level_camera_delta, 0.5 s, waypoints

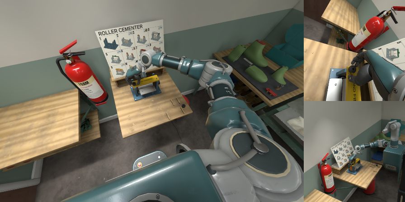R -122 536 461, 0 100 1, -100 0 7, 35, tips 15 22 124, 24 71 125, 6 72 125, -10 40 66, -21 39 60. Base. Head -19 59. Camera 689, 0 86 51, 100 0 0

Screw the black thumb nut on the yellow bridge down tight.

R517500474500468501500t500500500i500499500m500500500r500500500l500500500
